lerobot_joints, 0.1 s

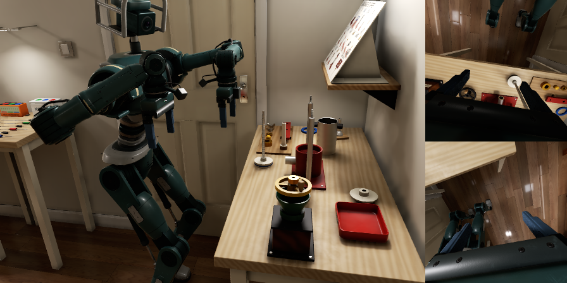R joints 47 87 -19 126 -74 114 -138, 296 -372 281, 0 0 -100, 0 -100 0, 110. L joints 102 2 -89 85 -78 92 -97, 410 -75 239, 0 0 -100, 0 100 0, 110. Torso joints 409. Base. Camera 736 -1183 633, -31 87 -38, 95 31 -6
{"right_j1.pos": 47.2, "right_j2.pos": 86.9, "right_j3.pos": -18.7, "right_j4.pos": 126.5, "right_j5.pos": -73.9, "right_j6.pos": 113.9, "right_j7.pos": -138.3, "right_grip.pos": 100, "left_j1.pos": 102.2, "left_j2.pos": 2.0, "left_j3.pos": -89.1, "left_j4.pos": 84.5, "left_j5.pos": -77.9, "left_j6.pos": 92.5, "left_j7.pos": -97.0, "left_grip.pos": 100, "t1.pos": 408.6, "forward.pos": 0.0, "left.pos": 0.0, "turn_left.pos": 0.0}

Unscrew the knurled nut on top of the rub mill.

{"right_j1.pos": 47.3, "right_j2.pos": 86.7, "right_j3.pos": -18.7, "right_j4.pos": 126.5, "right_j5.pos": -73.9, "right_j6.pos": 114.1, "right_j7.pos": -138.2, "right_grip.pos": 100, "left_j1.pos": 102.2, "left_j2.pos": 2.1, "left_j3.pos": -89.1, "left_j4.pos": 84.6, "left_j5.pos": -77.9, "left_j6.pos": 92.5, "left_j7.pos": -97.0, "left_grip.pos": 100, "t1.pos": 408.6, "forward.pos": 33.3, "left.pos": -33.2, "turn_left.pos": 0.7}
